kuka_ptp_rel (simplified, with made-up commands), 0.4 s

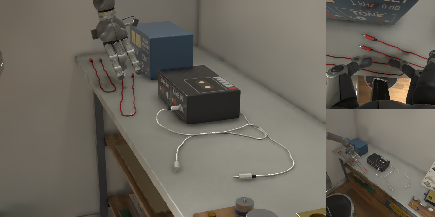R joints -81 49 -74 118 47 60 34, 536 199 51, 18 3 -98, 25 -97 1, 40, tips 0 -33 158, 30 125 156, 0 30 160, -30 124 157. Torso joints 716. Base. Camera 476 -1600 571, 11 93 -35, 99 -12 -1

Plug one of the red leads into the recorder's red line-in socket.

PTP_REL {A1 3.89, A2 -4.64, A3 6.71, A4 -1.61, A5 2.10, A6 -4.27, A7 -16.41}
GRIP(39.7)
